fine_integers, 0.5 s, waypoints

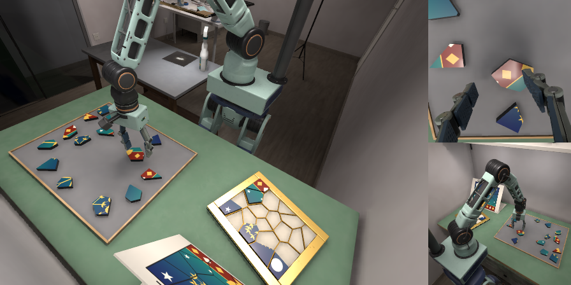R 471 -130 71, -1 0 -100, 27 -96 -1, 75. Base. Camera 754 327 628, -62 -33 -71, -56 82 11
47071,-13019,7124,-31087,-4209,76,7493,0,0,0

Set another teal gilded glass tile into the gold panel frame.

45929,-30139,6044,-31371,420,114,7493,-10,21,0
